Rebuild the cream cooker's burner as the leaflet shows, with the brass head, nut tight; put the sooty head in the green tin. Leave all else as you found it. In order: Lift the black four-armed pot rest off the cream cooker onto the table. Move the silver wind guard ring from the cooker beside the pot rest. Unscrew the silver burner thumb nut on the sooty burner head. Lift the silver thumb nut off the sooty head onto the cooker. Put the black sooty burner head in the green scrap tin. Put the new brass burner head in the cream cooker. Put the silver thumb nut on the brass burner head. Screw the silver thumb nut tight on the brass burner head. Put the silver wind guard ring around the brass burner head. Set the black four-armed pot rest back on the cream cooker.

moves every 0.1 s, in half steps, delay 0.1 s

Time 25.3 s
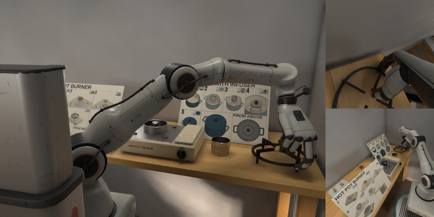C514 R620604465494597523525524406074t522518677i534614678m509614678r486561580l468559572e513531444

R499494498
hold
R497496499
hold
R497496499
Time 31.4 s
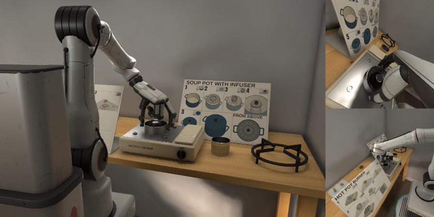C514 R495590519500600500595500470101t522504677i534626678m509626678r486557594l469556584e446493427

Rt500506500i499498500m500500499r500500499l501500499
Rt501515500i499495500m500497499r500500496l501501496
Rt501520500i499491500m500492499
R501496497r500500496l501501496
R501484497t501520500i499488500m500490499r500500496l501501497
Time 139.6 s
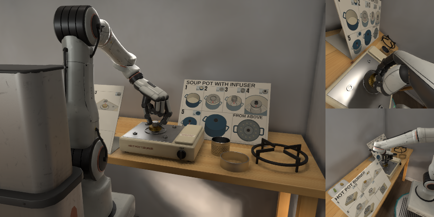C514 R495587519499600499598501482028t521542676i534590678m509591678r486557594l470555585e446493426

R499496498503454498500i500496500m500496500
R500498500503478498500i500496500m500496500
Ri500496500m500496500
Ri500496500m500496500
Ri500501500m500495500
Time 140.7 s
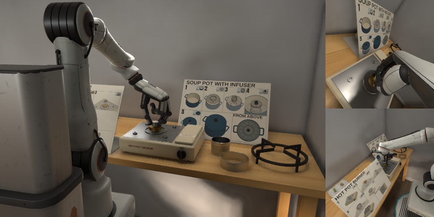C514 R495586519500600501600500492021t521542676i534584678m509584677r486557590l470556581e445493418

R501500497497614499500t501511498i499495499r499500496
R502500499497616502500m500496498r500501496l500501497
R502500499497618502500t501512497i499494498m500495498r500501496l500501497
R501498497499618503500r500501496l500501497
R501498497499616503500
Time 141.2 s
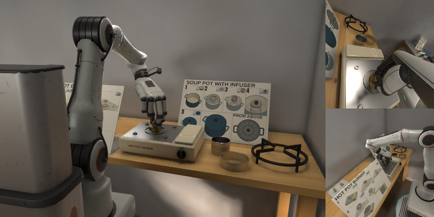C514 R495586519501600501541500409020t520543676i533584678m509584677r486558584l470558575e452499448

R502498499499616503500m500494498r499502498l500501498
R502498499499616503500
R501496497500608504500
R501496497502600503500r500502498
R501496497503584501500t501506499i500497499m500497499r500501499
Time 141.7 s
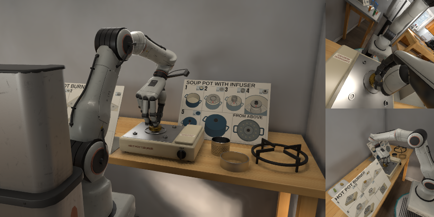C514 R494587518501600499440500420020t520543676i533584678m509584678r486560581l469559573e464505458

R501494497503560501500t500501500i500499500m500499500r500499500
R502494499504532502500t500499500i500501500m500501500r500499501
R502496499504508502500t500499500i500502500m500502500
R501498497503478501500t501498500i500502500
R501498497502440499500t501497500i500503500m500502500
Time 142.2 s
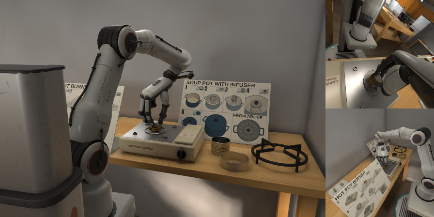C514 R494586518500600499410500455024t520541676i534586678m509587678r486559580l469559573e467503453

R501500497502414499500t501495500i500507500m500508500r500499503l501498503
R499502498499400498500t500498500i500507500m500508499r500499505l501497508
R500502500499392498500t500501500m500505500l500499506
R500500500497386499500m500501500r500499508l500499503
R501500497496384498500l500500502
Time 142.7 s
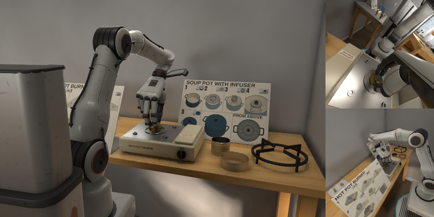C514 R495587519500600502468502405035t521538677i534593678m509595678r486558585l469556579e461504457

R501500497498384497500r500499506l501500502
R502498499500384496500l501500502
R500498500501382497500r500500502l501500502
R500498500501384497500t500501500i500498500m500498500l501499503
R499496498501386497500t500505500i500495500m500495500
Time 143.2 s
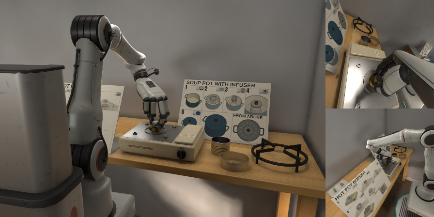C514 R495587519499600500569500428034t521539676i534594678m509594678r486557593l470556582e449496441

R497496499502392499500i500495500m500495500
R497496499503412498500t501500500i500495500m500500499l500500501
R499496498503440498500t500499500i500495500
R497498499503468498500i500495500
R498498501504488500500t500504499i499499499m500497499
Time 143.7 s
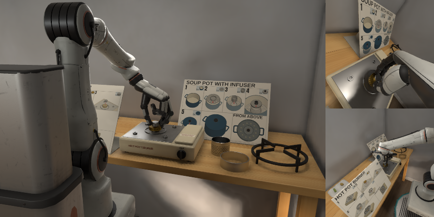C514 R495587519500600499600500507029t521541677i534587678m509594678r486557594l470555584e445493415

R500500500t501509498i499498498m500495499r500500497l500501497
R501498497500500500500t501509498r500500496l501500496
Rt500508498i500497499r500500496l501501496
R502498499m500499500r500500496l501501496
Rt500508498i499495499m500498500r500500496
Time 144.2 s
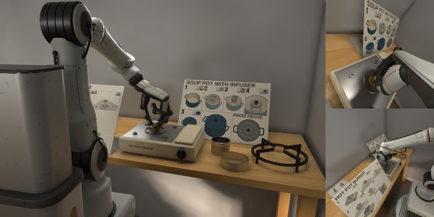C514 R494587519500600500599500513022t522545676i534586677m509589676r486557590l470556581e444493413

Rt500509498i499494499r500501496l501501497
Rt500510498m500498500r500501496l500501497
Ri499494498m500497499r499501496l500501497
Rt500511497i499493498r499501496l500501497
Rr499501497l500501497
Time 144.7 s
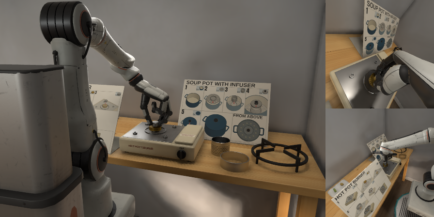C514 R494587519500600500599500512020t522545676i534585678m509587677r486558584l470558576e444493413

Rr500502497
R502498499500504500500
R502498499500510500500r500502499
R503498498500536500500
R503498498500574500500
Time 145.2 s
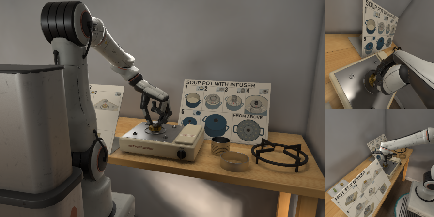C514 R494587519500600500600500509019t521545676i534585678m509587676r486560580l469559573e444493414

R504500500498602501500
R504500500498614501500
R505498497498616501500t502512497r499501499
R505498497497618502500
R503498498497618502500
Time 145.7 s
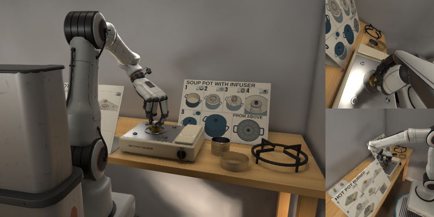C514 R495587519501600501569500428020t520544676i534584677m509586676r486561580l469559573e449496440

R503498498499618503500
R502498496499618503500
R502498496499618503500
R502496496499612503500t504512497
R502496496502604503500
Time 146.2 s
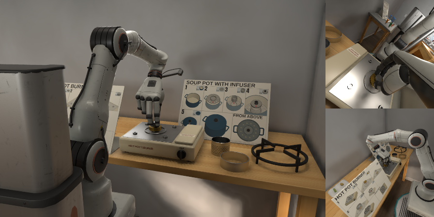C514 R495587519502600500467500406019t520545676i534584678m509587676r485561580l469559572e461504458

R502494496502594503500t504509498i499496499
R501494497502572503500t501503500i499498500m500499500
R501494497503548501500t500499500i500500499m500500499
Rt500498500i500500499m500501500
R501496497503494501500t500498500i500501500m500501500
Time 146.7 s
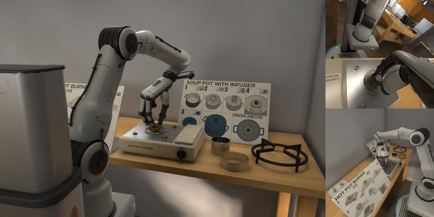C514 R495587518501600498411500454021t520544677i534585678m509588677r485561580l469559572e467504453

R501496497503456501500t500498500i500502500m500502500
R501498497503426501500t500496500i500506500m500504500r500499501l500499501
R499502498500406500500t501496500i500507500m500505500r501496504l500500504
R497502499499396498500r500497509l501498504
R497500499498390497500m500501500r500498508l501497508
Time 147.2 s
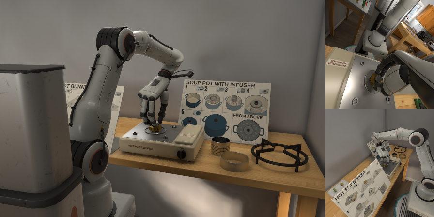C514 R495586518500600501441501419031t520540676i534591678m509593677r486559581l468558574e465504457

R499500498498386497500t501500500i499501500l501498506
R500500500496384498500m500499500r500500503l500500504
R500498500498382497500m500500501r500500503l501500503
R499498498499384498500r500500503
R499498498501384497500r500500503
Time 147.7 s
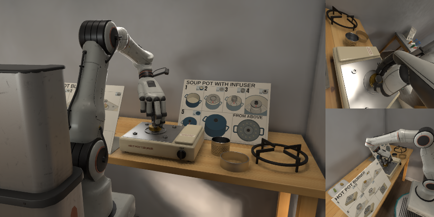C514 R495587519499600500543501410034t521539676i533594678m509594677r486557591l469556582e452499449

R500498500501386497500t500504500i500497500m500496500l500500501
R499496498502390499500i500496500m500495500
R497496499503400498500t500499500i500496500m500494500
R498498497503426498500t500499500i500496500m500495500
R499498498503456498500i500496500m500494500
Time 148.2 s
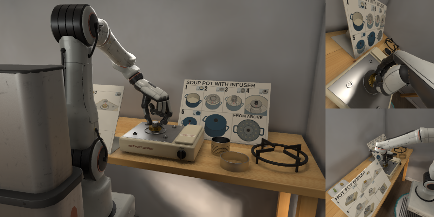C514 R495587519500600499600500491029t521540677i533590678m509589678r486557593l469556584e445493420

R500498500503478498500i500496500m500494500
Ri500496500m500494500
Ri500496500m500499499
Ri500496500m500500499
R499500498501502502500i500495500
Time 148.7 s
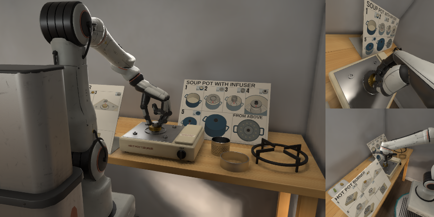C514 R495587519501600500599499513024t521539677i533584678m509583679r486557593l469556584e444493412

R499498498501508502500t500506499i500499499m500496499
R499498498500520500500t501510498i499497498m499493498r500500497l501500497
R499500498498556501500t501514497i499495498m499492497r500500496l501501496
R502500499498590501500i499494498r500500496
R502500499498608501500i499493498m500493497r500500496l501501496
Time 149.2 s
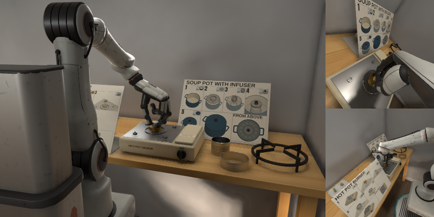C514 R495587518500600501600500492020t521542676i534584678m509582678r486557591l470556582e445493418

R502500499498614501500r500500496
R502500499497616502500i499495498r500501496l501501497
R502500499497616502500r500501496l500501497
R502498499498616501500
R502498499498618501500t503513497r500501496l500501497
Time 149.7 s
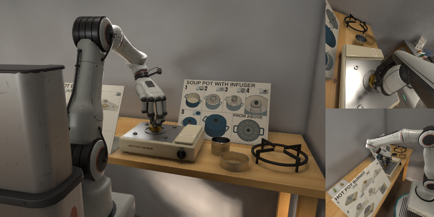C514 R495587518501600501542500409019t520542676i534582677m509582678r486558585l470558577e452498448

R502498499499618503500
R502496499500616504500r500501497l500501497
R503496498502606503500r499502498
R503496498501598502500
R502494496501582502500t502506498i499497499m500496498r500501500
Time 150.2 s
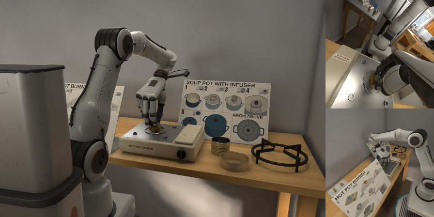C514 R494587518501600499440500420019t520542676i534583677m509583678r486559580l469559572e464505457

R502494496503560501500t500501500i500499500m500499500r501499501l500500501
R502494496504534500500t500499500i500501500m500501500
R502496496503508501500t501498500i500502500m500501500
R503498498503476501500t501498500i500502500m500501499
R503498498503440501500t501498500i500503500m500502499
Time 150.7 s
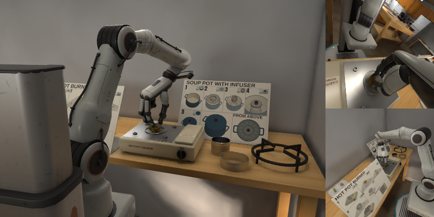C514 R494587518500600499410500456023t519540677i534584678m509585679r487559581l469559573e467503453

R501498497502414499500t500496500i500508500m500509499r499499503l501498503
R501502497499400498500t501498500m500510499r499499506l501498504
R500502500499392498500t501500500r499499504l502496505
R500502500499388498500i499502500m500501500r500499508l501498506
R501500497498386497500l500499505
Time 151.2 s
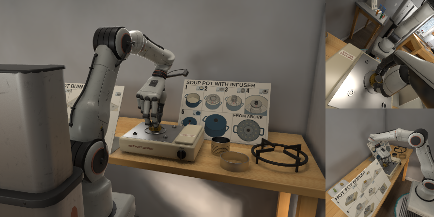C514 R495587518499600502468501405036t521537677i534593678m509596677r486558586l470556577e461504457

R501498497498384497500r500500506l500501504
R500498500498382497500l500500503
R500498500501384497500
R500498500501384497500t500502500m500499500r500500501
R499496498501386497500t500505500i500496500m500496500
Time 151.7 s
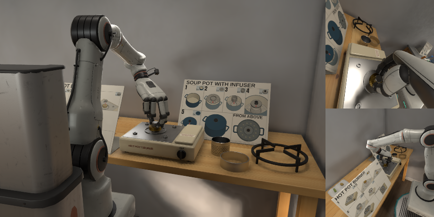C514 R495587519499600500569501428035t521538677i533594678m509595678r486557593l469555584e450496441

R497496499502390499500m500501500
R497496499503412498500t500499500i500496500m500502500
R499498498503442498500t500499500i500496500
R499498498504468500500t500499500i500496500
R499498498504488500500i500496500
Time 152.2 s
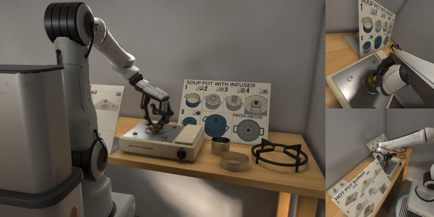C514 R495587519500600498600500507031t521540677i533589678m509595678r486557594l469555584e445493415

Ri500496500
Rt500502500i500501500
R500500500500500500500t500506499i500499500m500498500r500500499l501500499
Rt501510498i499497499m500496499r500500496l501501497
Rl501501496
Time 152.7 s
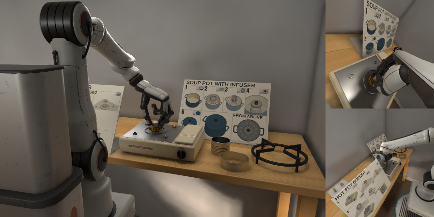C514 R495587519500600500599500512027t521542676i533586678m509594678r486557593l470555584e444493412

Rt501508498i500495499m500497499r500500496l501501496
Rt501508498r500500496l501501496
Rm500498500r500500496
Rt501509498i499495498r500501496l500501497
Rt501511498i499494498m500498500r500501496l500501497
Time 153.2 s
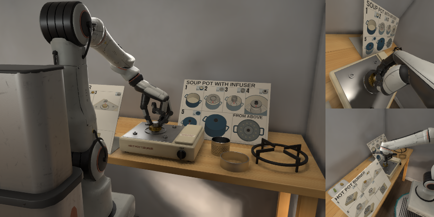C514 R494587519500600500599500512023t521543676i534585678m509590677r486557586l470557577e444493413

R502498499500502500500t501512497m500498499r500501496l500501497
R502498499500508500500t501513497i499493498m500498499r499501496l500501497
R503500501500534500500
R504500500500572500500t502512497r499502498l500501498
R504500500498600501500i498493498
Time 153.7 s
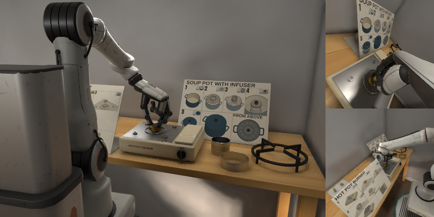C514 R494587519500600501600500493021t520544676i534584678m509587676r486558581l469559573e445493416

R503500498498610501500r500502499
R503500498498616501500r500502499
R505500497497618502500
R505500497497618502500
R502500496497618502500
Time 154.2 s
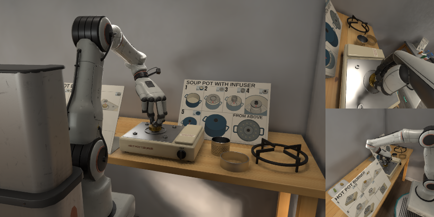C514 R495587519501600501544501410021t519544676i534584678m509587676r486561580l469559572e451497445

R502498496499616503500t505513497
R502498496499618503500
R502498496499616503500
R501496495501606502500
R500496496502596503500t505510498i499494498
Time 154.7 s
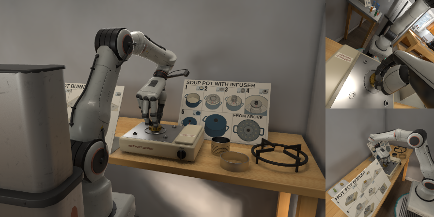C514 R495587519502600499441500419020t520545676i534584678m509588676r486561580l469559572e463505458

R498496497502574503500t501503499i500498499
R499494498502550503500t499499500i500501500m500499500
Rt499498500i500501500m500501500
R499496498503498501500t499498500i500502500m500502500
R498498497503462501500t500498500i500502500m500503500
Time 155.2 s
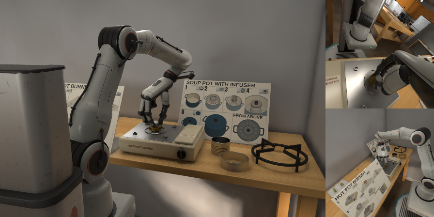C514 R495587518500600499410500455023t519543677i534586678m509589676r486561580l469559572e468503453

R500498496502428499500t500496500i500505500m500504500r500500501l500500501
R499500498500408500500t501497500i500507500m500504501r500500504l500499502
R500502500499398498500m500502501r500499506l501497508
R500502500499394498500t502499500r500498506l501498505
R499500498498394497500l501498507
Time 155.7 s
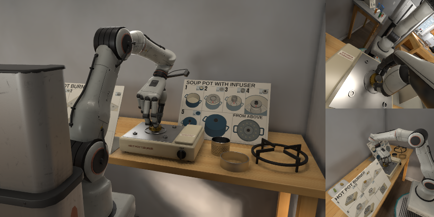C514 R495587518500600502465501407033t520539677i534594678m509594677r486560585l469557577e463504457

R499500498498392497500r500496506l501499506
R499500498498394497500r500497505
R500498500498394497500t500505500i500495500m500496501r500499505
R500498500499392498500
R499498498501408497500t500500501i500494500m500501500
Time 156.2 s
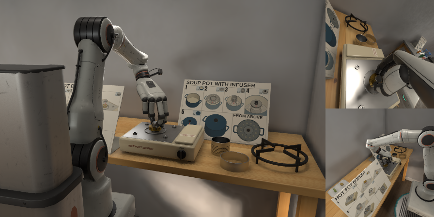C514 R495587519499600500561500420031t522541677i534591678m509593678r486557593l470556584e451498447

R496498498501438497500t499499500i500494500m500501499
R499500498501466497500i500494500
R499500498502486499500t499503499i499499500m500499500
Rt500508498i499498498m500497499r500500499l500500499
Rt501511498i499496498m500495499r500500496l500500496
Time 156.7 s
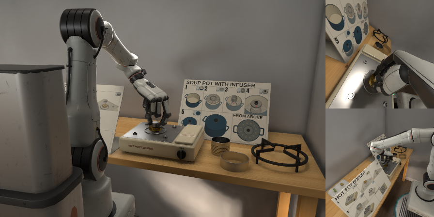C514 R495587519500600500588500452029t521540677i534587679m509594678r486557593l470556584e447494433

Rl501501496
Rt501511498r500500496l501501496
Rr500500496l501501497
Rr500501496l501501497
Rr500501496l500501497
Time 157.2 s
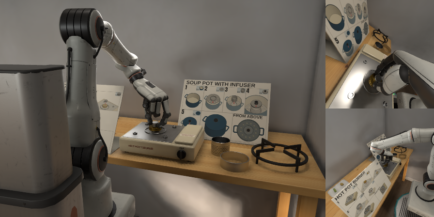C514 R495587519500600500587500451029t521541677i534588678m509594678r486557587l470557578e447494432

Rr500501496l500501497
hold
Rr499501497l500501497
R502500499500504500500t501517496i498492498m500492497r499502498
R502500499500512500500t502521494i498490497m499490496l500500499
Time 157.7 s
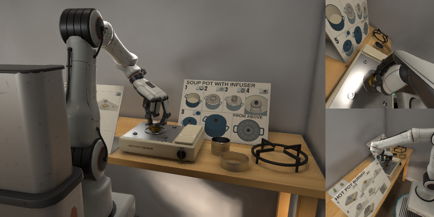C514 R495587519500600500587500451029t521541677i534588678m509594678r486558582l469559574e447494432

R502500499500526500500r500502500
R502500499500544500500t502523493i498489496l501500501
R501500497498556501500r500500501l501500501
R501498497498560501500t504523493i497487496m500497499
R502498496498558501500t504524493i497486496
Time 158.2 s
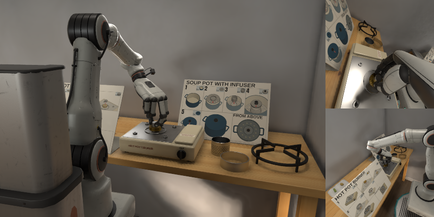C514 R495587519501600500565500424023t519543677i535589679m508585675r486560582l469559574e449496441

R502498496501554502500
R502498496501548502500t504526492i497485495m500496499
R502498496499546503500t505527491i497484495m500494498
R501498497499546503500t505528491i497483495m500493498
R500498496501546502500
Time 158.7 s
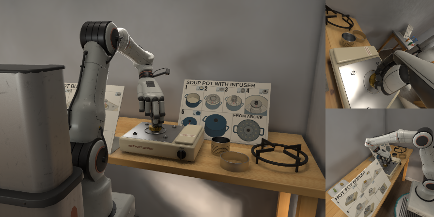C514 R495587519501600500522500403021t518544676i534588679m508585675r486560582l469559574e454500452

R500498496501548502500t506530490i497482494m500492497r500501499
R501498497501548502500
R501498497501546502500t507532489m500492496l500500499
R500498496501546502500t507532489i496481493m500491496r499500499
R500496496501548502500t507533488r499501498
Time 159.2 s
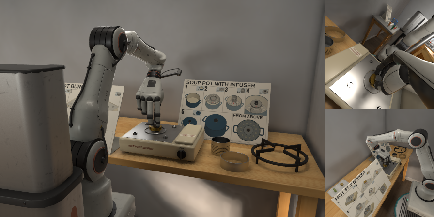C514 R495587519501600499479500402020t518545676i535587679m509585676r486560582l469559574e459504457

R500496496501548502500t508534488m499490496l500501499
R501496497501548502500
R500496496504546502500
R498496497504546502500t510534488i495480493m500489495
R498496497501548502500
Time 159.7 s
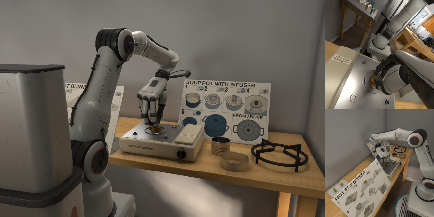C514 R495587518501600500440500420019t516545676i536586679m508585676r485561580l468560573e464505458

R499498498500498500500
hold
hold
hold
hold
R501498497504510502500t510534488i494479492r500500499
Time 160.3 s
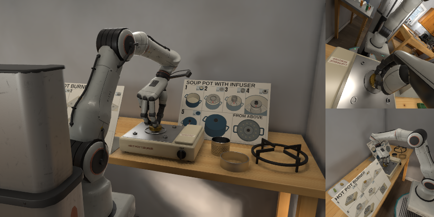C514 R495587518501600499438500422020t518545676i536587679m508585676r485561580l468560573e465505458

R502498496504518502500t510536486i494478491m500488494
R501498497504522502500t511536486
R499498498503522501500t513536486
R499498498503514501500i494477491m500486493
hold
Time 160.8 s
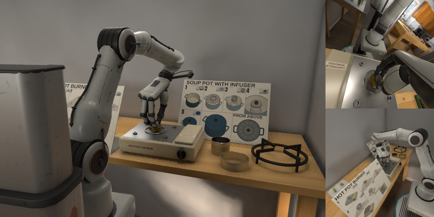C514 R495587518501600499428500431019t515546676i536587679m508586676r485561580l468560572e466505456

hold
R499496498t508518495i497488496m499493497
Rt500501500i500500499m499500500
Rt500499500i500501500m500501500
R499494498t500499500i500502500m500502500
R499492498t500499499i500502500m500502500
